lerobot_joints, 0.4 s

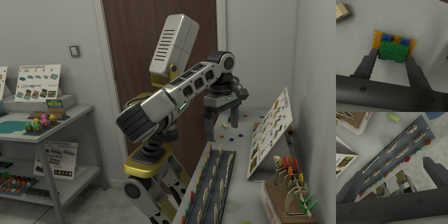R joints 137 59 -100 109 -57 110 -102, 340 -259 298, 0 0 -100, -41 -91 0, 110. L joints 107 117 -107 115 83 -91 6, 229 520 32, 0 -1 -100, -12 99 -1, 54. Torso joints 322. Base. Camera 514 -1011 651, -40 85 -34, 92 39 -10
{"right_j1.pos": 137.0, "right_j2.pos": 58.6, "right_j3.pos": -100.4, "right_j4.pos": 109.1, "right_j5.pos": -56.6, "right_j6.pos": 109.9, "right_j7.pos": -101.5, "right_grip.pos": 100, "left_j1.pos": 106.9, "left_j2.pos": 116.5, "left_j3.pos": -107.0, "left_j4.pos": 114.8, "left_j5.pos": 82.8, "left_j6.pos": -91.4, "left_j7.pos": 6.3, "left_grip.pos": 49, "t1.pos": 321.8, "forward.pos": 0.0, "left.pos": 0.0, "turn_left.pos": 0.0}

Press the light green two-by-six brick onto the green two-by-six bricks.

{"right_j1.pos": 137.0, "right_j2.pos": 58.7, "right_j3.pos": -100.4, "right_j4.pos": 109.1, "right_j5.pos": -56.6, "right_j6.pos": 109.8, "right_j7.pos": -101.5, "right_grip.pos": 100, "left_j1.pos": 109.3, "left_j2.pos": 113.9, "left_j3.pos": -104.0, "left_j4.pos": 122.5, "left_j5.pos": 85.7, "left_j6.pos": -97.1, "left_j7.pos": 21.7, "left_grip.pos": 27, "t1.pos": 321.8, "forward.pos": -0.1, "left.pos": -0.1, "turn_left.pos": 0.0}
